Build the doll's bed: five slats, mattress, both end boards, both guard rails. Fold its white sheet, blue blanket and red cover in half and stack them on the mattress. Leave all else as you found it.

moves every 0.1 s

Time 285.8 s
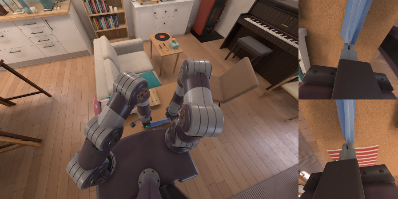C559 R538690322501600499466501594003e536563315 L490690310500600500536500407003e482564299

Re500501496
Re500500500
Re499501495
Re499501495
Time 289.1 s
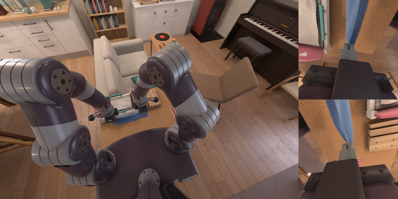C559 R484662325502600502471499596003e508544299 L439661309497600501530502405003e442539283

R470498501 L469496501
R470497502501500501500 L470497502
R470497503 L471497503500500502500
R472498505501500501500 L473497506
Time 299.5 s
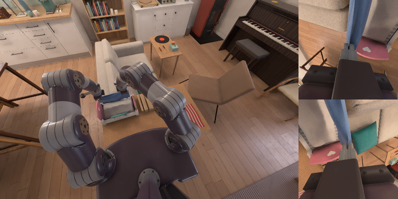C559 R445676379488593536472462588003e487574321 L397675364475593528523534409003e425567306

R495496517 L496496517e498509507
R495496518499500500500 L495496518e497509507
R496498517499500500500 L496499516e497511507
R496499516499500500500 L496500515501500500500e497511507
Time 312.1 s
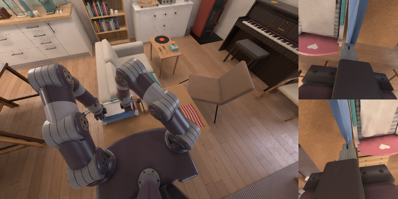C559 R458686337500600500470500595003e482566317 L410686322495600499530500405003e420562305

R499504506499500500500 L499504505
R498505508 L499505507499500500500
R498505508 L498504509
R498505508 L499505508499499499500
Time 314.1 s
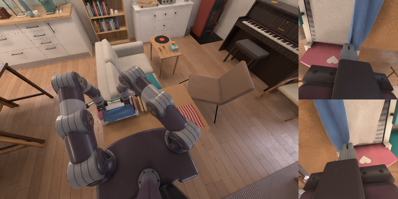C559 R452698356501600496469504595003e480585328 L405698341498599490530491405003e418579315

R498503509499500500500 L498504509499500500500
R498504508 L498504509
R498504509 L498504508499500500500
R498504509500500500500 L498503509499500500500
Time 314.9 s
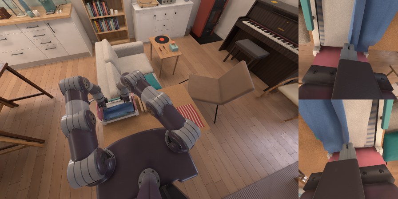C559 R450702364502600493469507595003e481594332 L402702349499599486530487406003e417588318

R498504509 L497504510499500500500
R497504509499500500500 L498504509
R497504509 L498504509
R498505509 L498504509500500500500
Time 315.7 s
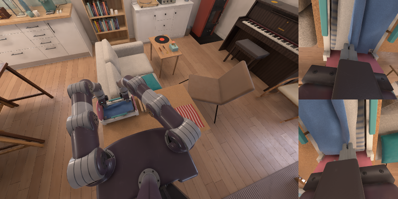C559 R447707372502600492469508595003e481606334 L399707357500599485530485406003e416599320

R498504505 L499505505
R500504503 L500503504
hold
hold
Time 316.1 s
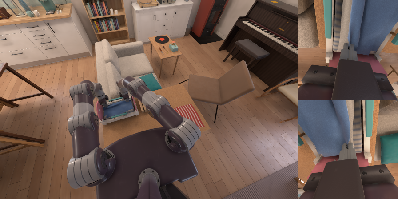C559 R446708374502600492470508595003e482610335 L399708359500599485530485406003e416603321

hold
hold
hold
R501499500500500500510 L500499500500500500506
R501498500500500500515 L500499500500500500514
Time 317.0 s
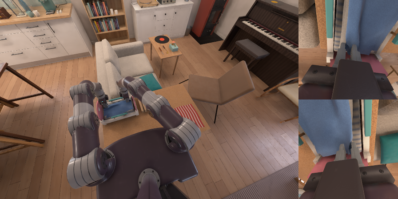C559 R446708374502600492470508595018e482611335 L399708359500599485530486406017e416603321

hold
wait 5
L501498498
hold
hold
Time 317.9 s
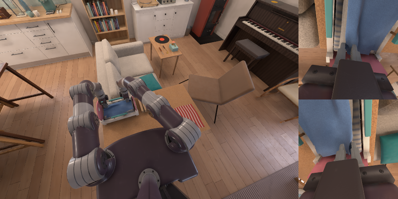C559 R446708374502600492470508595018e482611335 L399708359500599485530486406017e416603321

hold
R501499500 L501499501
R501499502501500500500 L500499503501500501500
R500499504502500501500 L499499504502500502500
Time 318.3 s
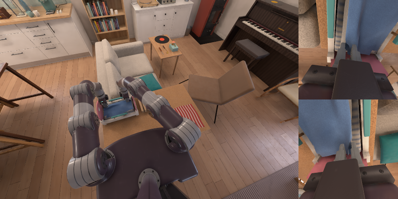C559 R446708375502600493469507595018e482611335 L399708360499599486530487406017e416603321

R499499505503500501500 L499500505503500502500
R499499506503500501500 L499500506503500502500
R499500506503500501500 L499499506503500502500
R499500506 L499499506503500502500
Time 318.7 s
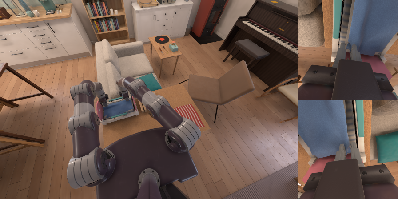C559 R445709378501600497469503595018e482612335 L398708363496599490531491405017e417603321

R499499506502500501500 L499499506503500502500
R499499505503500501500 L499499505503500502500
R500500502 L500499503502500502500
R500499500 L500499501
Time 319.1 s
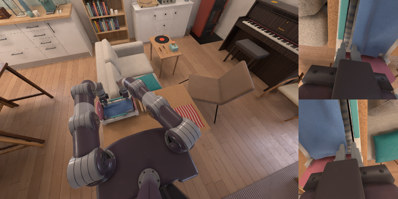C559 R444709380500600500469500595018e482613335 L397708365494600493531495405017e417603321

hold
hold
hold
R501496499501500501500 L501496499501500501500
R501492499503500501500 L501492499502501502500
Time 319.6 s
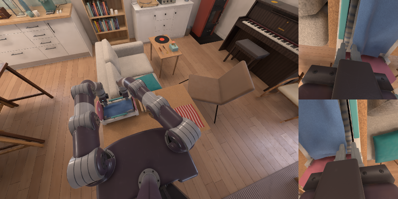C559 R444708380499600500469500595018e482612335 L397708365493600493531496405017e418603321

R502487499504500501500 L501487499503501504500
R502484499505500501500 L501484498504500505500
R502483498505500502500 L502483498504500505500
R502482498505500502500 L502483498504501505500
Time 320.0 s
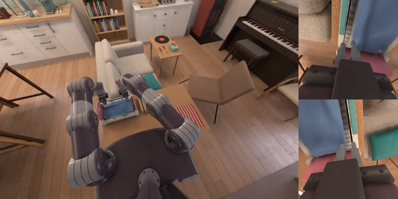C559 R444702380497600507470492595018e481602334 L397702365487599499530503405017e419594320

R502483496505500502500 L502483497504501504500
R502484495505500502500 L502484495504501504500
R503485494505500501500 L502484494505501504500
R503484494505500501500 L502484494505501504500
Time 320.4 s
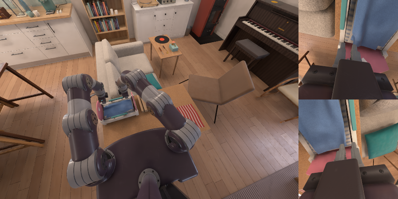C559 R445696378495599515470484594018e481591332 L398696364481598506528511405017e421584318

R503484493505500501500 L503485493504501504500
R503485493505500502500 L502485493504501504500
R503488495504500501500 L502488494503500503500
R502491496503500501500 L502491496502500502500
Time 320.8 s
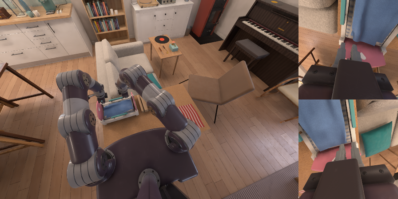C559 R446690376492597522470477593018e482583329 L398690361476596512526519405017e423577316

R501495498 L502495497
hold
hold
hold
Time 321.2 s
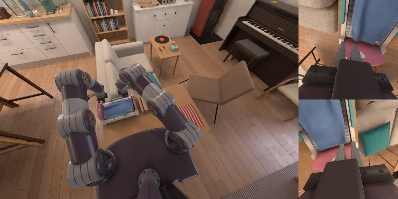C559 R446689376492597523470475592018e482581328 L398689361476596513526519405017e424576315

R504498491500500499500 L503498492
R507497482499500499503 L506497482499500499504
R510496472497500499500 L510495472499500497500
R512495465496500499503 L512495465498500496500
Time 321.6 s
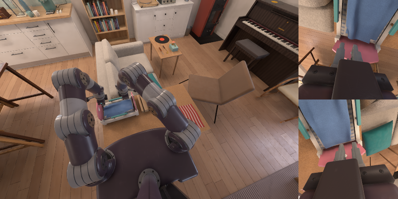C559 R448688369493597521470478593021e482577325 L401688354478597512526518405021e424572313

R513494462496500498500 L512495462498499496500
R513494462496500498500 L512496462498499496505
R514495462495501498500e498483490 L513496462498499496500
R515496463495501498504 L514496462497500497500
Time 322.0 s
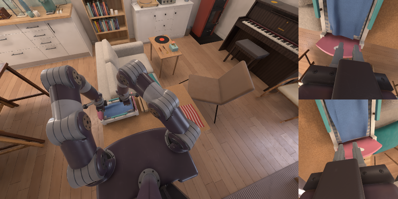C559 R453687354495599516470483594024e482570320 L405687339483598510528514405026e423566308

R516497465495500498500 L516496463497500496500
R518497467495500499503 L518498465497499496504
R522497470496500499500 L521498469498499496500
R525499473496500499500 L524499472498500497503
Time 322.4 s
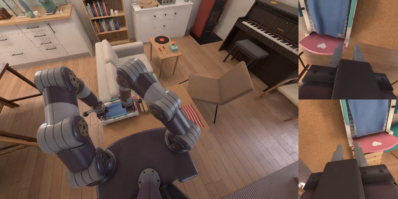C559 R459687341497599510470489595031e483565316 L411687327488599507529510405030e425563303

R528500476496500498500 L528500476498500497500
R530500480497500499505 L530501479498500497500
R533501484498500499500 L532502483498500497500
R535503487 L535503485498500498505
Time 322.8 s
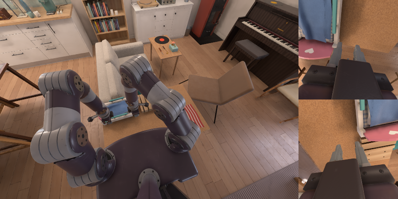C559 R472687332498600506470494595036e487562316 L424687317492600504530506405033e432562299

R537503488498500499500 L537504488499500498500
R538503489498500499505 L539504489499500497500
R539503489498500499500 L539504489499500497500
R538504490 L539504490499500497505
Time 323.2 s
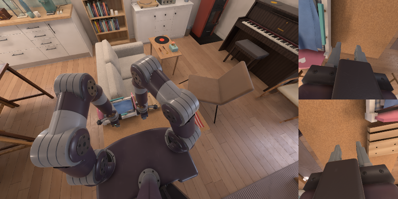C559 R488689327499600503470497595041e496563316 L440689312495600502530504405038e443563298

R539504490498500499500 L539504491499500497500
R539504491498500499505 L539505491498500497500
R538504493 L539505493
R537504495499500499500 L539506495499500498505
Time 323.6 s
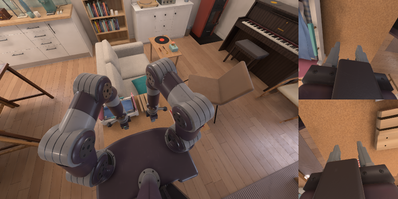C559 R504691324499600501470499595046e509564315 L456691309498600500530501405043e455564299

R537505497 L538506497500500498500
R537505499500500499504 L537506498
R536505500 L537506500
R536506501500500499503 L537507501500500499504
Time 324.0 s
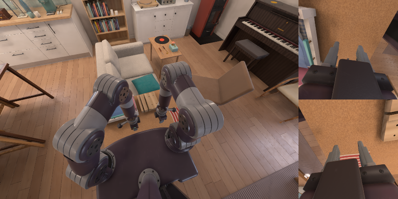C559 R520693323499600500470500595050e522567315 L472693308499600500530501405048e469567299

R537506502 L537508502
R536506503 L536508503
R530505503 L530506502
R521503502 L522504501
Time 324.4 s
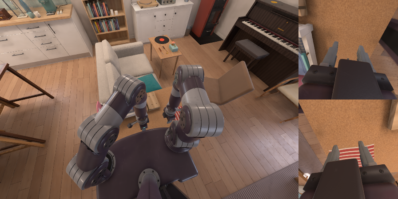C559 R534697324499600500470500595053e534570315 L486696309499600500530500405052e481570301

R511500501 L512502500
R503499500
hold
hold
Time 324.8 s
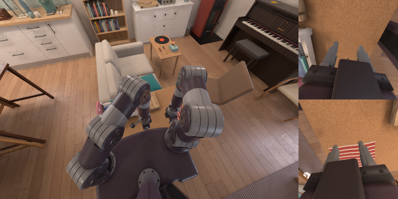C559 R537697324500600500470500595053e536570315 L490697309499600500530500405052e484571302

hold
hold
R499499500 L499500499
R498499500 L498500499
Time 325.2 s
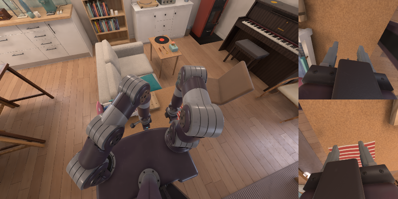C559 R537697324500600500470500595053e536570315 L490697309500600500530500405052e484571302

hold
hold
R499499499
hold
B500497500
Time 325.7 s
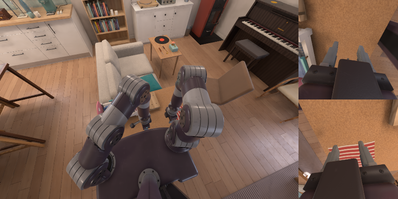C559 R537697325500600500470500595053e536570315 L489697309500600500530500405052e484571302

B500490500
B500479500
B500468500
B500457501
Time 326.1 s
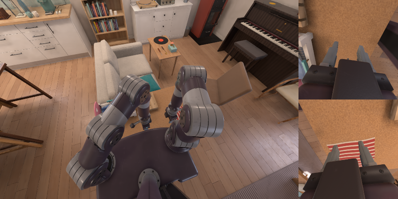C559 R538697325501600500470500595053e538570316 L490697310500600500530500405052e486571303

B500449501
B500443500
B500439500
B500437501
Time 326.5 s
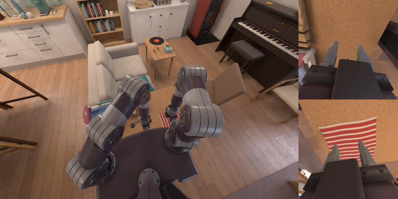C559 R537697325500600500470500595053e536570315 L489697310500600500530500405052e484571302

B500437501
B500439500
B500444500
B500450501
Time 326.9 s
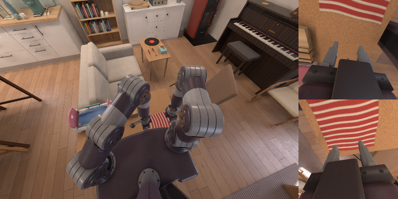C559 R536697324500600500470500595053e535570315 L489697309499600500530500405052e483571302

B500459501
B500469500
B500480500
hold
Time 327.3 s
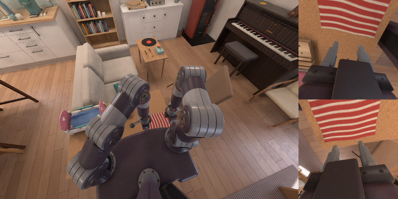C559 R536697324500600500470500595053e533570315 L488697309499600500530500405052e482571302

hold
hold
hold
hold
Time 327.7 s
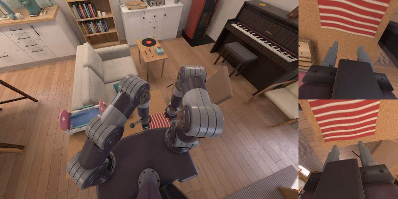C559 R537697325500600500470500595053e536570316 L490697310500600500530500405052e485571302

hold
hold
hold
hold
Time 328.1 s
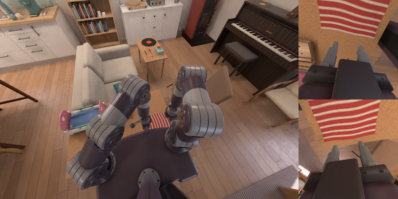C559 R537697324500600500470500595053e535570315 L489697309500600500530500405052e484571302

hold
hold
hold
hold
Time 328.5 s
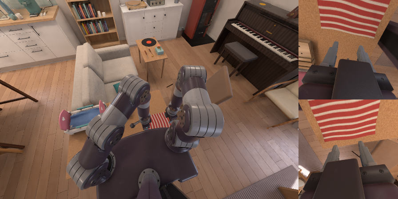C559 R537697325500600500470500595053e536570315 L489697309500600500530500405052e484571302

hold
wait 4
Re500501496
Re499501491
R500504499e500506489 L500504499e500500501
